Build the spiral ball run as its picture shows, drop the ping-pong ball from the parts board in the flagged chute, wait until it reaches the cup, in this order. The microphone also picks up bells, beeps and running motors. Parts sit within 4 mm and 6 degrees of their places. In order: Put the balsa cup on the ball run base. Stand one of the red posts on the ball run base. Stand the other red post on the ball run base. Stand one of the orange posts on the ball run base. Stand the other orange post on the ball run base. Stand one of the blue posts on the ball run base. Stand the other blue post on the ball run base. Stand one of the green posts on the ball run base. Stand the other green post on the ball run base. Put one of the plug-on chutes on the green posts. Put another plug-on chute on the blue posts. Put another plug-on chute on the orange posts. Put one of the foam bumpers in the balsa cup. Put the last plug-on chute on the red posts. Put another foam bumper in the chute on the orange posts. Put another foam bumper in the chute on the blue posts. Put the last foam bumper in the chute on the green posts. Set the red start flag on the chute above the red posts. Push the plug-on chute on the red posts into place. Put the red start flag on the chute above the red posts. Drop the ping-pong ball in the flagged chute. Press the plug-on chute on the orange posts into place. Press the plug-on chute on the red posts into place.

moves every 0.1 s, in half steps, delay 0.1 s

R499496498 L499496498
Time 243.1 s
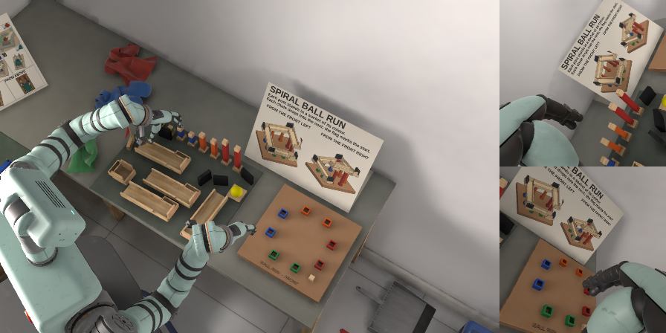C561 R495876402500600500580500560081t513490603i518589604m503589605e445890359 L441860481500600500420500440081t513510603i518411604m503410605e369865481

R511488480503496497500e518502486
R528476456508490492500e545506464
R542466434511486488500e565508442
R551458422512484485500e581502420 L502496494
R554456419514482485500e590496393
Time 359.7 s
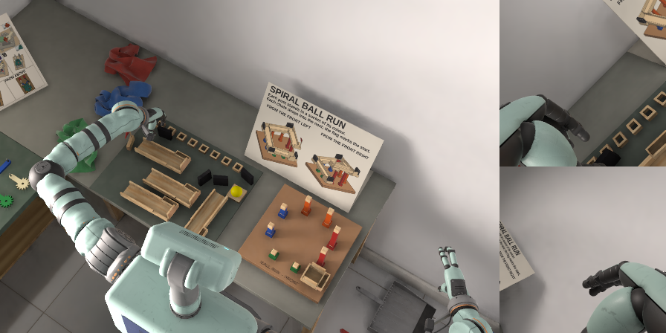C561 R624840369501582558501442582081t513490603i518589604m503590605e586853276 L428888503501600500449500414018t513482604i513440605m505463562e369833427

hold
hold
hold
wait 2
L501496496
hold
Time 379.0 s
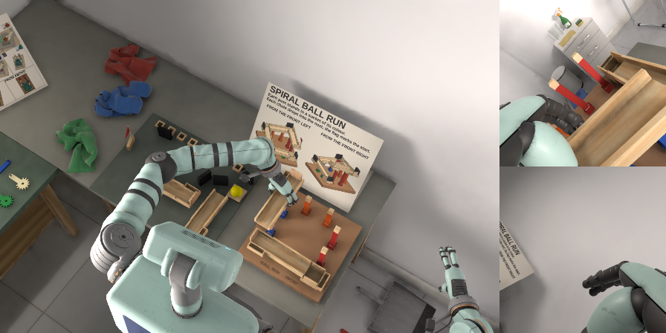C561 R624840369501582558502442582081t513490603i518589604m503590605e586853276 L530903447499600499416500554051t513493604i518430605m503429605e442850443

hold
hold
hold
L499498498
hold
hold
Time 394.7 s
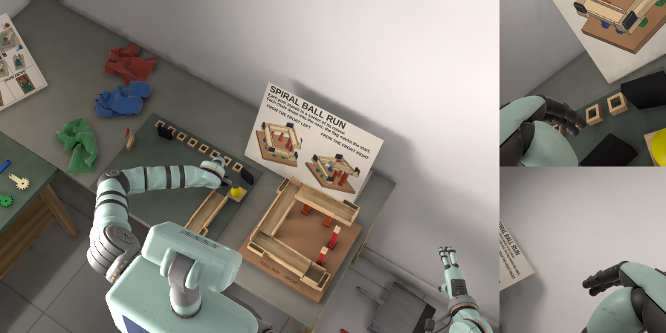C561 R624840369501582558502442582081t513490603i518589604m503590605e586853276 L479927480500600500492500400062t513498605i518423605m503424605e407864438

L499516498500500500500t500496500i500504500m500505500
L498510499i500504500m500505500
Lt499496500i500505500m500505500
Lt499496500i500505500m500505500
Li500505500m500505500
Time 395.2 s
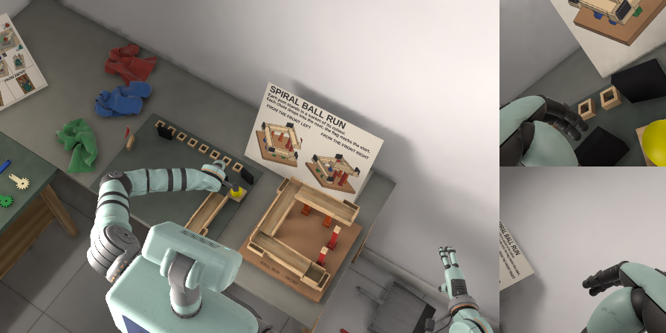C561 R624840369501582558502442582081t513490603i518589604m503590605e586853276 L479930480500600500492500400051t513494605i518429605m503431605e408866437

Lt500496500i500505500m500505500
L498498499i500505500m500505500
Lt500496500i500505500m500505500
Lt500496500i500505500m500505500
Lt500496500i500505500m500505500
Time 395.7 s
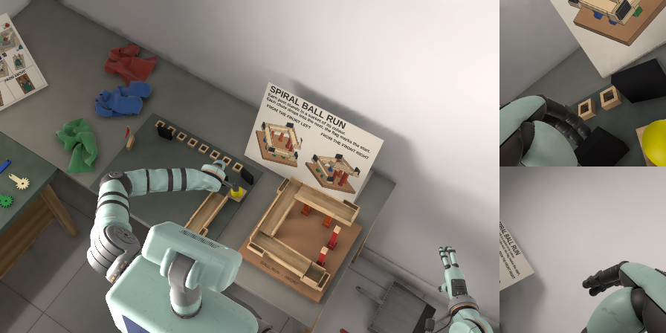C561 R624840369501582558502442582081t513490603i518589604m503590605e586853276 L479930480500600500492500400039t513489605i518437605m503438605e408866437

Lt500495500i500505500m500505500
Lt500495500i500505500m500505500
Lt500495500i500506500m500505500
Lt500495500i500506500m500505500
Lt500494500i500506500m500506500
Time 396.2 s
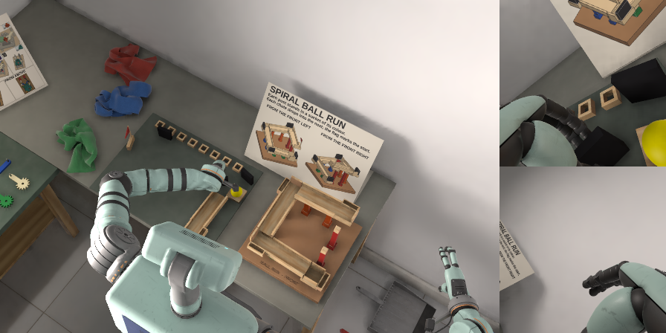C561 R624840369501582558502442582081t513490603i518589604m503590605e586853276 L479930480500600500492500400025t513482605i518445606m503446605e408866437

Lt500494500i500506500m500506500
Lt500494500i500506500m500506500
Lt500494500i500506500m500506500
Lt500494500i500506500m500506500
L498492499t500498499i500506499m500501499
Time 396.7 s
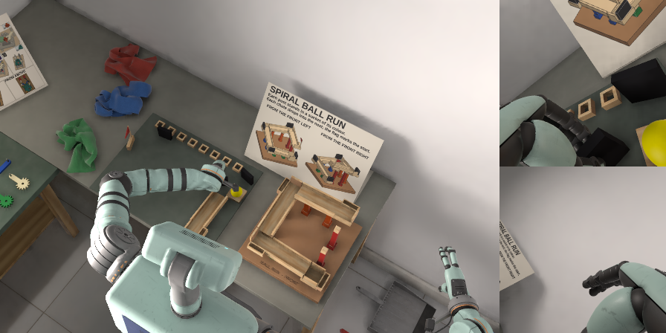C561 R624840369501582558502442582081t513490603i518589604m503590605e586853276 L479930480500600500492500400010t513475605i518452606m503453606e408866437

L499462498t500493498i500504498m500502498
L503430495500502500500t501487496i499507497m500503498
L512412485500510500500t502483494i499507496m500505497
L522406473500518500500t502484495
L535414460500526500500i500510496m501506497e503464519
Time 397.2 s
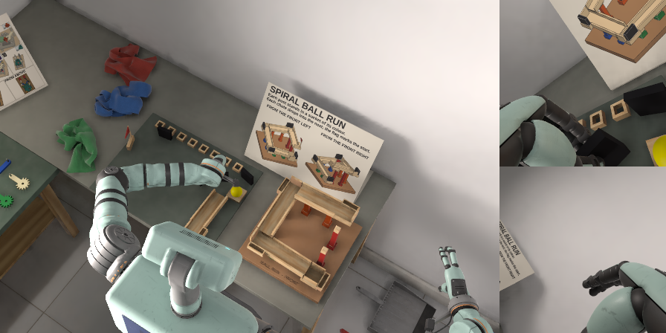C561 R624840369501582558501442582081t513490603i518589604m503590605e586853276 L482915478500600500487500401007t513473604i517454606m503454605e405859440

L544430450498532501500t501486496
L550448445498536501500m501506498
L552464445500538500500
L552476445500538500500
L550482443498536499500
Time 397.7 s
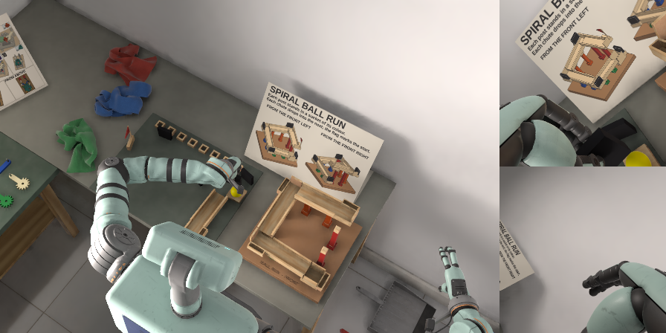C561 R624840369501582558502442582081t513490603i518589604m503590605e586853276 L495900464499600501456500410007t513474605i519454605m504454606e410855443

L550482443498536499500
L550482443498536499500
L550482445498536499500
L550482445501538498500
L550482443501538498500
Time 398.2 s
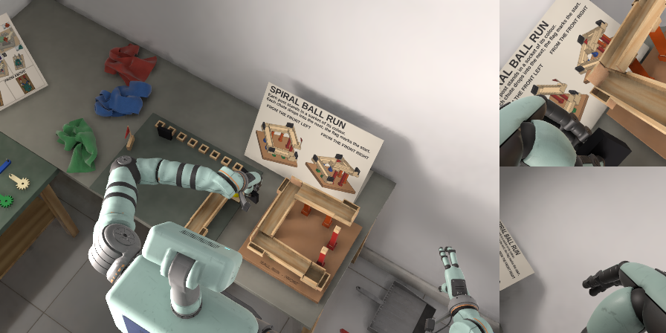C561 R624840369501582558502442582081t513490603i518589604m503590605e586853276 L509896448499600500428499431007t513474605i519454605m504454606e419855444

L550482443498536499500
L550482445498536499500
L550482445498536499500
L548482444501536498500
L548482442501536498500
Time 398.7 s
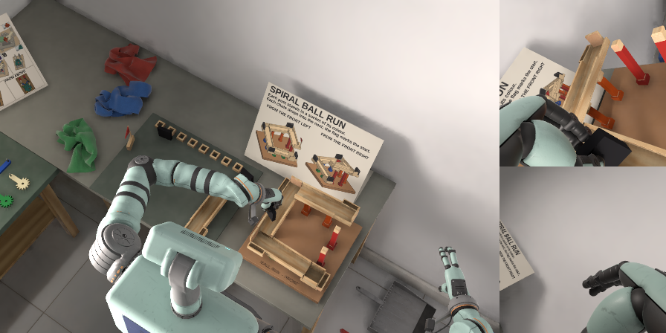C561 R624840369501582558502442582081t513490603i518589604m503590605e586853276 L524892432499600500408499460007t513474605i519454605m504454606e432854444

L550482445498536499500
L550482445498538499500
L550482445498538499500
L548482444499536498500
L548482444501536498500
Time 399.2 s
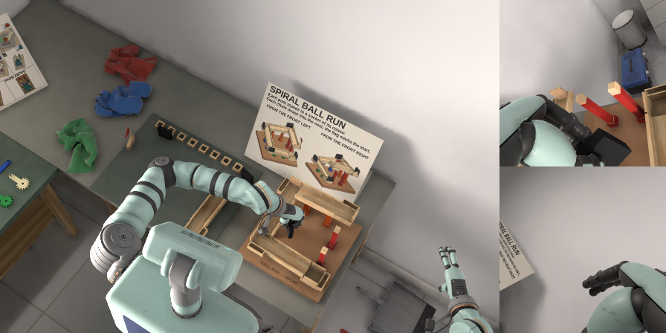C561 R624840369501582558502442582081t513490603i518589604m503590605e586853276 L539887415499600500400499499007t513474605i519454605m504454606e448852441

L550482443500536500500
L550484443500536500500
L548488444501536498500
L548502444499536498500t502484495m500506497
L548520444499536498500
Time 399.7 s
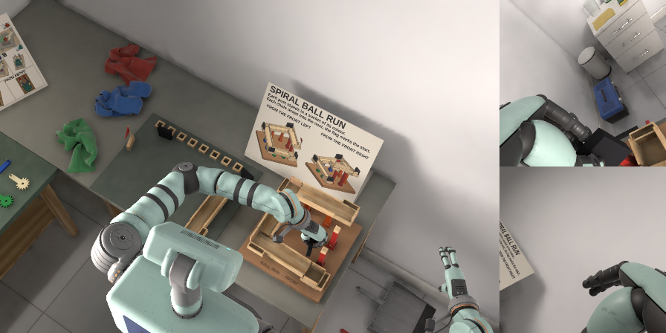C561 R624840369501582558502442582081t513490603i518589604m503590605e586853276 L552885401499600500405499530007t513474605i519454605m504454606e464850433

L544548451501532498500
L535572460501526498500
L522584473501516498500
L508586486501508498500
L502574494
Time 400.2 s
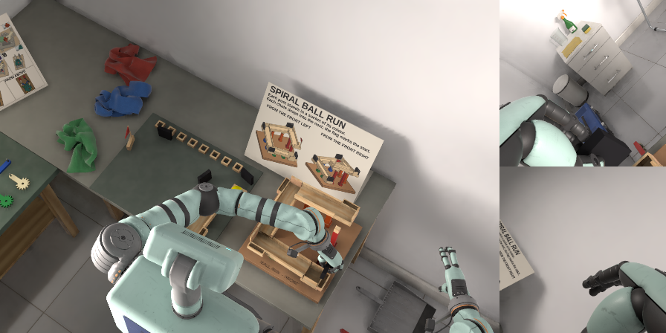C561 R624840369501582558502442582081t513490603i518589604m503590605e586853276 L563903390499600500415499552007t513474605i519454605m503454606e473859420

L499556498500500500500
L496530499500500500500
L496508499
hold
hold
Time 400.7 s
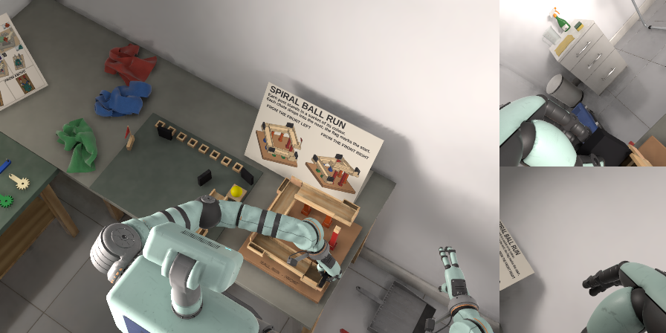C561 R624840369501582558502442582081t513490603i518589604m503590605e586853276 L563913389499600500415499553007t513474605i519454605m503454606e473863417

L495498503499502496500
L495500505500506494500
L495502503
L496502499
L497506497
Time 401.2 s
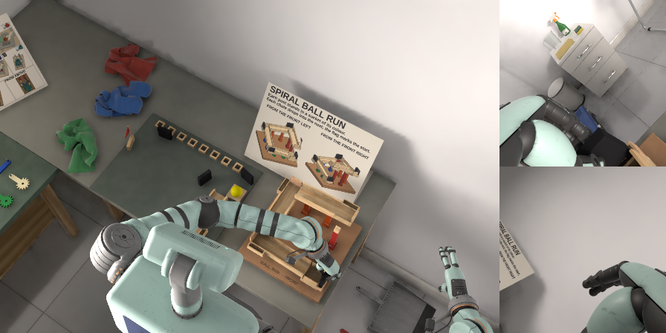C561 R624840369501582558501442582081t513490603i518589604m503590605e586853276 L563914390502600500417502555007t513474605i519454605m503454606e472864418

L498510499
L498510499
L496510499
L496512501
L496510501
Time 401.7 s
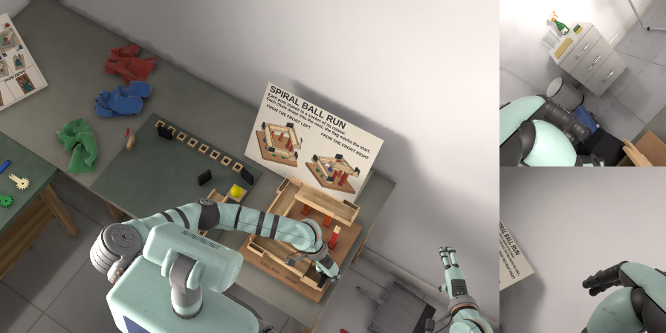C561 R624840369501582558502442582081t513490603i518589604m503590605e586853276 L563918390502600500417502555007t513474605i519454605m503454606e472866416

L496504499
hold
hold
hold
Lt501492498i499505498m500503498
L498494499t501500500i500501500m500501500
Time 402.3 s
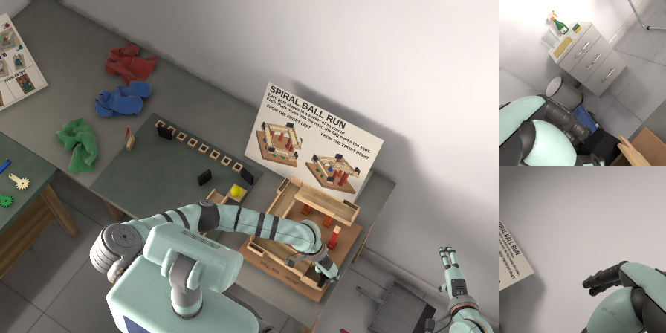C561 R624840369501582558502442582081t513490603i518589604m503590605e586853276 L562919390502600500417502556007t513474605i519454605m503454606e472866416

Lt500501500i500499500m500499500
L496494499t500501500i500498500m500498500
L496494499t500502500i500498500m500497500
L496488499t500502500i500497500m500497500
L493460502t499507500i500490500m500489500
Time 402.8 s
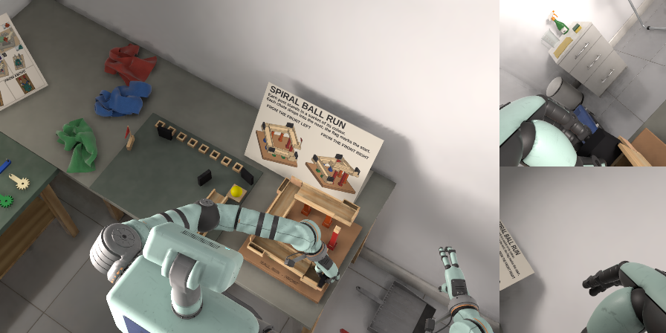C561 R624840369501582558502442582081t513490603i518589604m503590605e586853276 L562918390502600500417502555013t514477605i519452606m503451606e472866416

L486436507t499511500i500485500m500486500
L460436520t499515500i499481500m500485500
L433450536t500518500i499481500m500481500
L416466546498500501500t500519499i499481499m500481499
L409480549i500486499m500484499
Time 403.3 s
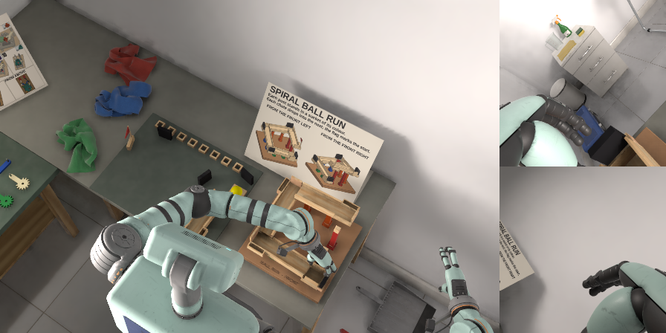C561 R624840369501582558501442582081t513490603i518589604m503590605e586853276 L552905396503600500417502555051t513494605i518430606m503431606e459862430

L408490550499500502500t500506499
L408496550
L408500550i500499500
L408500550499498502500
L408502550
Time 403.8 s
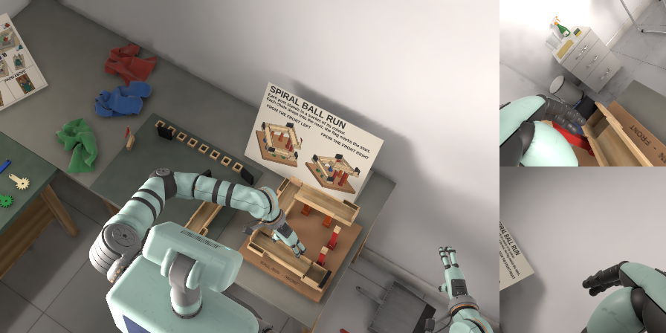C561 R624840369501582558502442582081t513490603i518589604m503590605e586853276 L527903411502600500416502555072t513503604i518419605m503419605e434862440

L408502550499500504500
L406502550
L406502550
L408502550499498502500
L408504550
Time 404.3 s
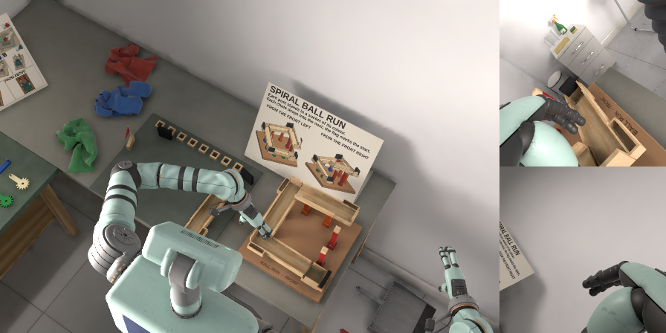C561 R624840369501582558501442582081t513490603i518589604m503590605e586853276 L503904425501600500416501554072t513503604i518418605m503419605e409857442

L408508550
L410512551
L411522549
L414532546499498502500
L425546540
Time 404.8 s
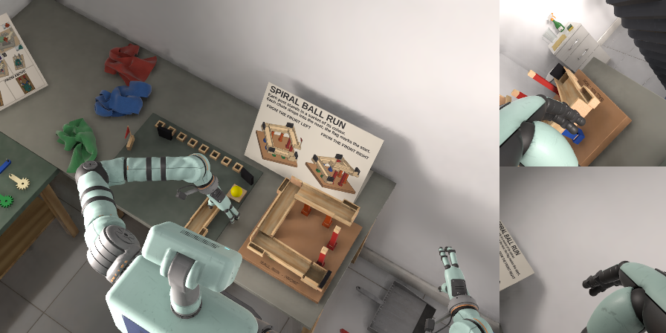C561 R624840369501582558501442582081t513490603i518589604m503590605e586853276 L478908439501600500415501553072t513503604i518419605m503419605e388853436

L439558534
L459564522
L479558509
L493534502
L498508499
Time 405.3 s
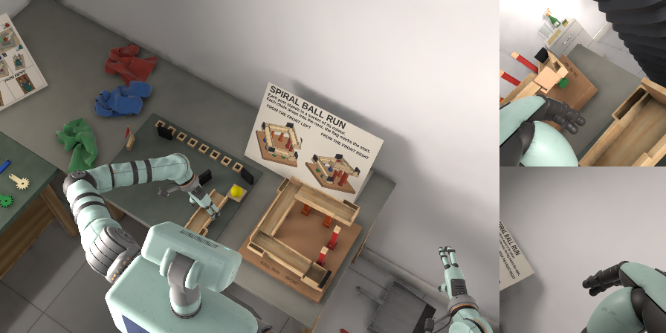C561 R624840369501582558501442582081t513490603i518589604m503590605e586853276 L467924446500600499415501553072t513503604i518419605m503419605e386858432

hold
hold
hold
hold
L500498500
hold
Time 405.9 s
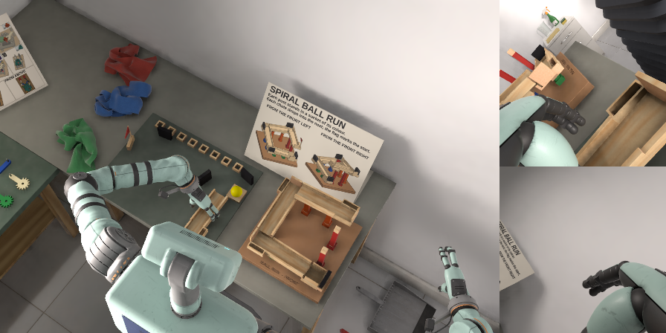C561 R624840369501582558501442582081t513490603i518589604m503590605e586853276 L467924446500600500415500553072t513503604i518419605m503419605e386858432

hold
L501508498t500496500i500504500m500503500
L501518498t500494500i500506500m500506500
L499522498t500494500i500506500
L499522498t500494500i500506500m500505500
